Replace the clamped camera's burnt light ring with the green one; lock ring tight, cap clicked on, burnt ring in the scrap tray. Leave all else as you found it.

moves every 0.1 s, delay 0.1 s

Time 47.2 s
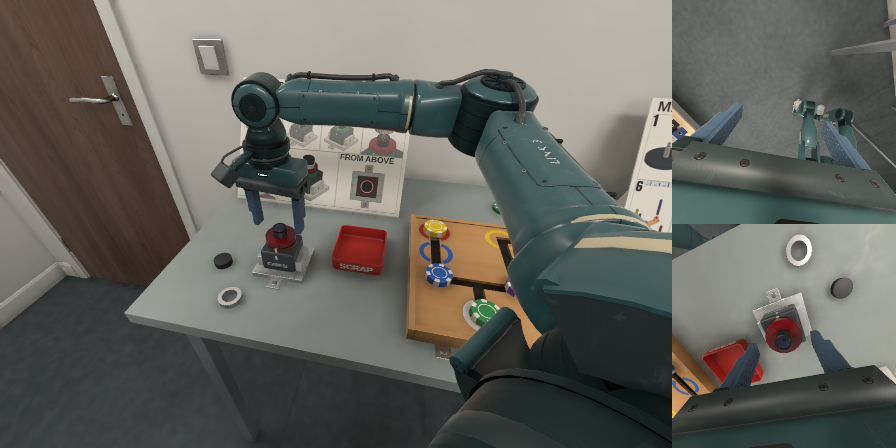C538 R474585355500600500406500533072e548531344 L375555237499600500579500561110e391506163 E463538

R500514500
R500507500
hold
hold
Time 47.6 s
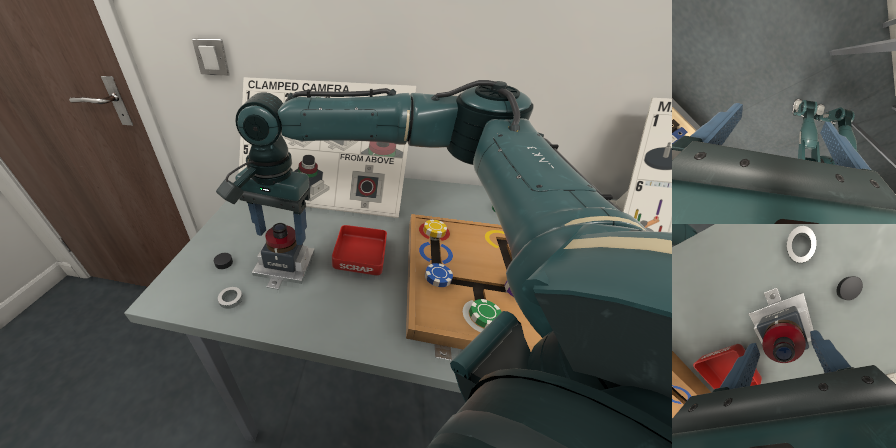C538 R474590355500600500406500533072e548534344 L375555237499600500579500561110e391506163 E463538

R500500500500500500472
hold
hold
hold
hold
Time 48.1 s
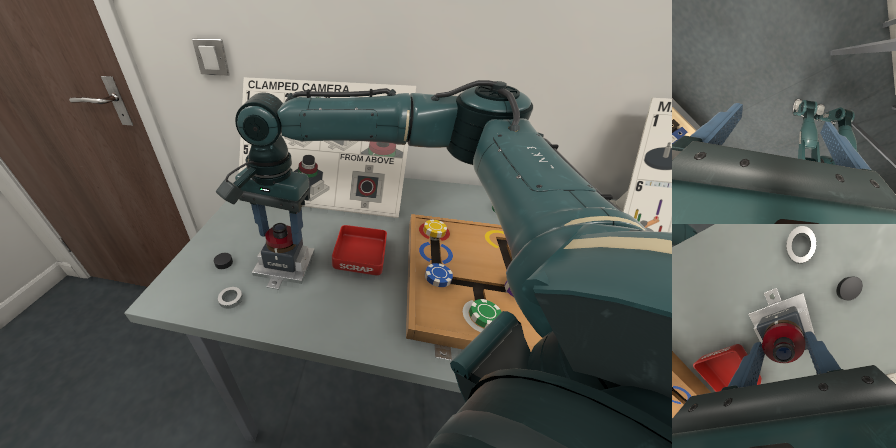C538 R474590355500600500406500533055e548534344 L375555237499600500579500561110e391506163 E463538

hold
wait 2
R500491500
R500481500
R500475499
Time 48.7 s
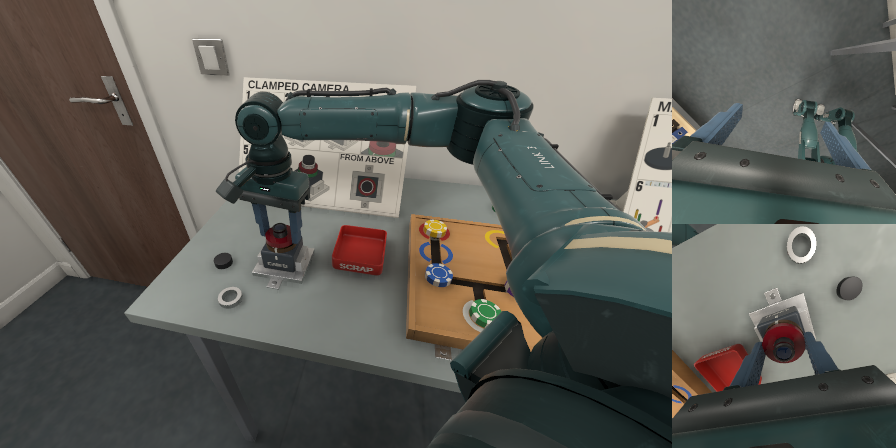C538 R474588355500600500406500533054e548533344 L375555236499600500579500561110e391506163 E463538

R502475496e501487498
R509481486500498500500
R517490475500495500500
R523498466500493500500
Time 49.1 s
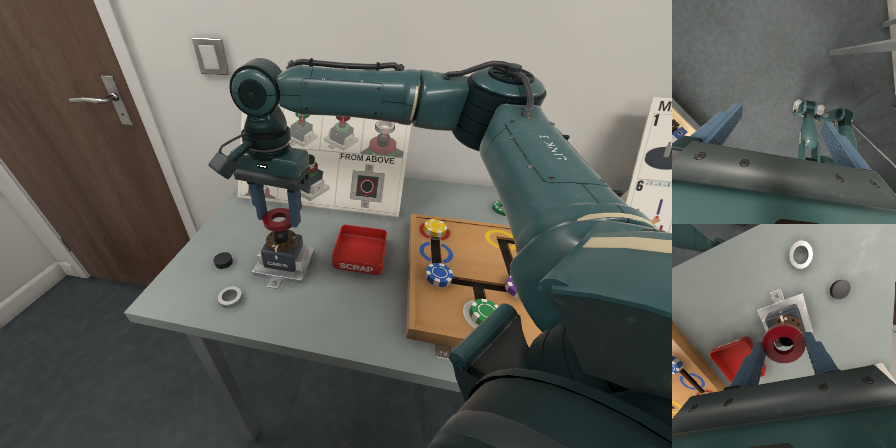C538 R476578352500600500405500532054e550528343 L375554237499600500579500561110e391506163 E463538

R525504462499492500500
R525512462499491499500e523505496
R522520466499490499500e519505496
R516532475499490500500
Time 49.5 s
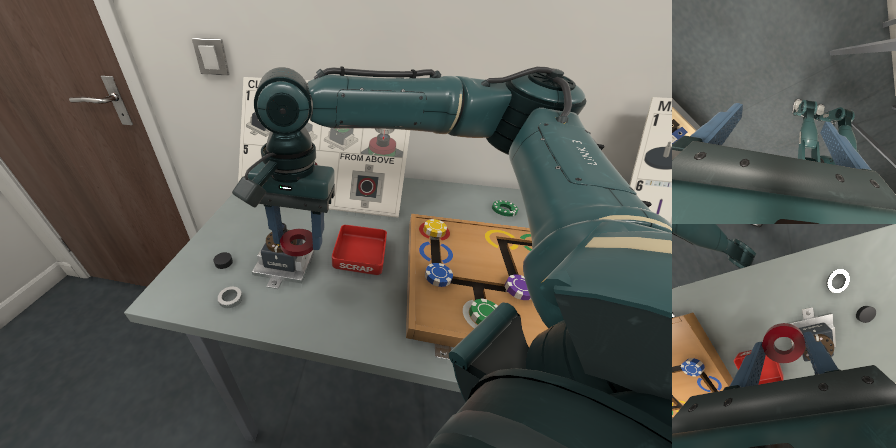C538 R485579339499600500403499522054e561530342 L375554237499600500579500561110e391506163 E463538

R509540485499491500500
R504540494500493500500
R501536498500494500500
R500527500500495500500
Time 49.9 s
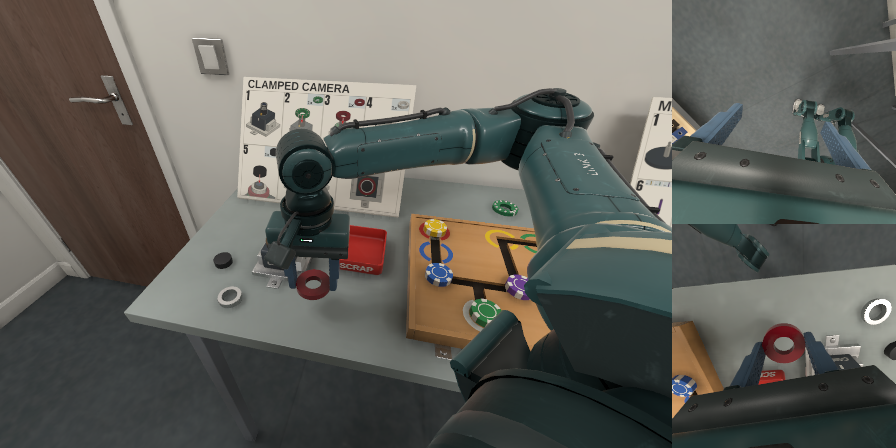C538 R491596329500600500400500507054e564536341 L375554236499600500579500561110e391506163 E463538

R500519500
R500513500
R500509500500499500518
R500505500
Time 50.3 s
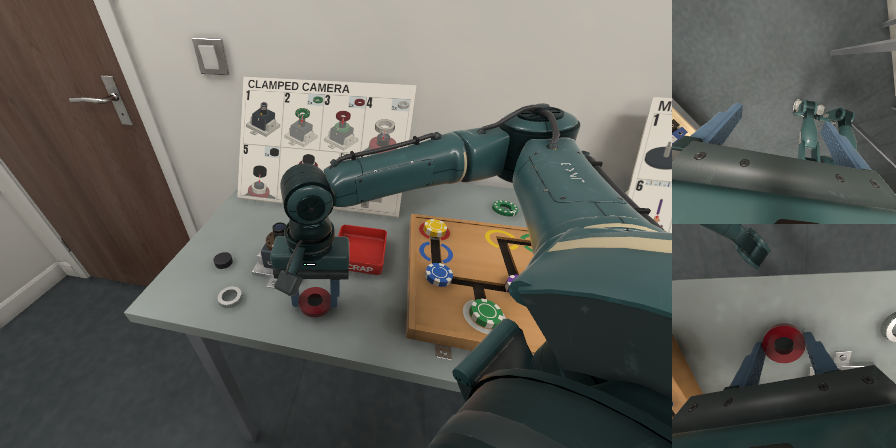C538 R491605329500600500400500503054e564540342 L375554237499600500579500561110e391506163 E463538

hold
hold
hold
hold
R500488500500502500500
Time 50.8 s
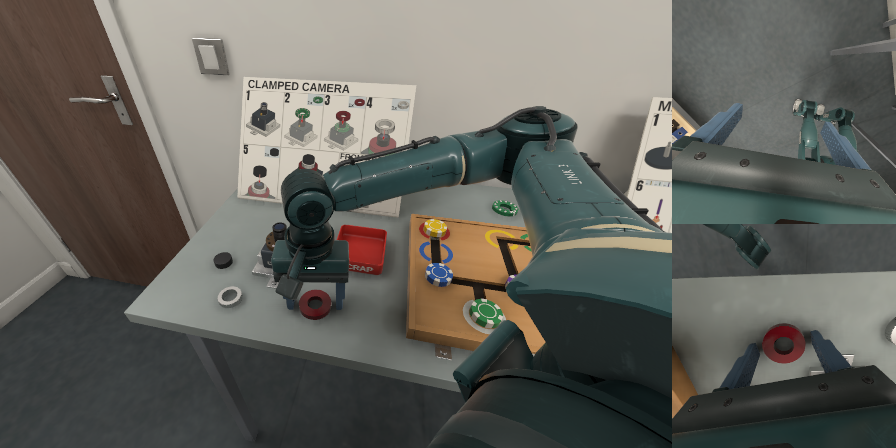C538 R491606329500600500400500502072e564540342 L375554237499600500579500561110e391506163 E463538

R500474500500505500500e503487499
R500461501500507500500e502481498
R498453504500508500500
R491454513500509500500
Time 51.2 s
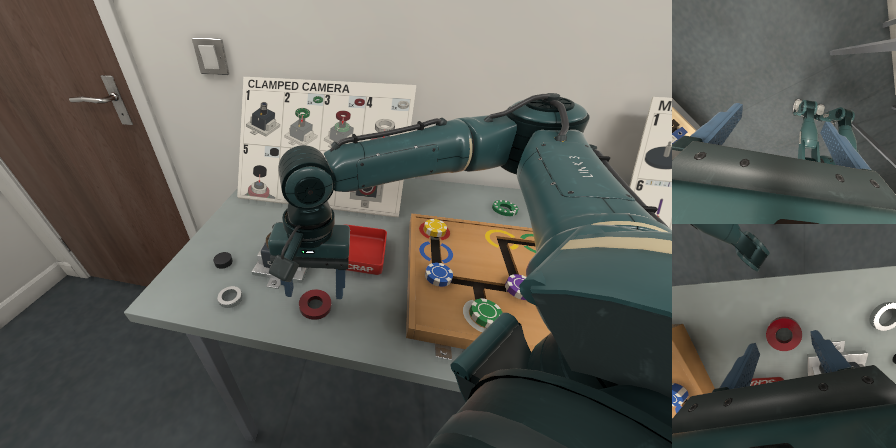C538 R491596329500600500400500508072e564535341 L375554237499600500579500561110e391506163 E463538

R484460523500510500500
R478474533500510500500
R474486540500509500500
R474494541500508500500e471496505
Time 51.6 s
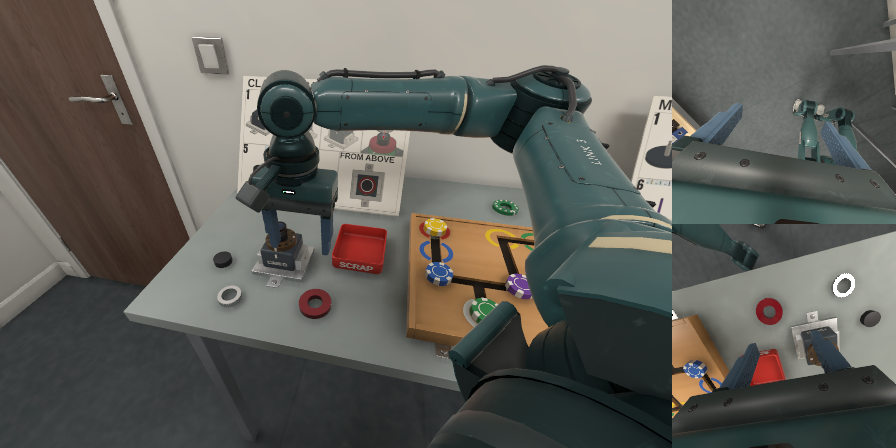C538 R485578339500600500403500523072e559529342 L375554237499600500579500561110e391506163 E463538

R475499538501507500500e472497504
R484512525501504500500e483501502
R492524513501502500500
R497528506
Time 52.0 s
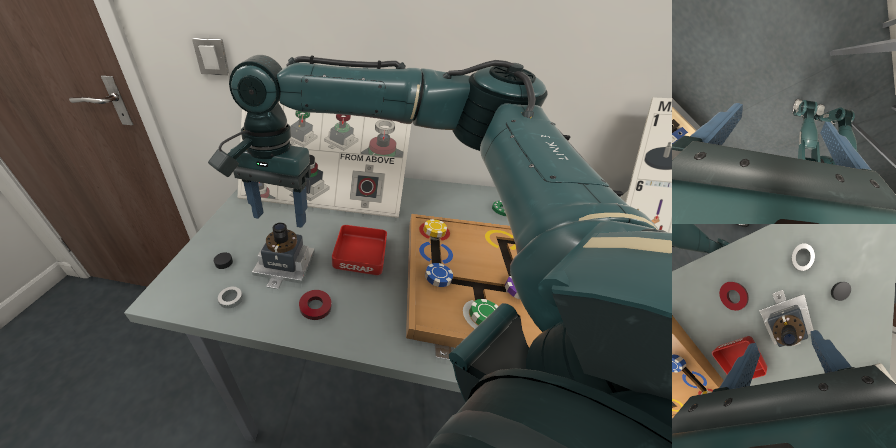C538 R475579354500600499405500532072e549529344 L375554237499600500579500561110e391506163 E463538

R499527501
R500522500
R501516500
hold
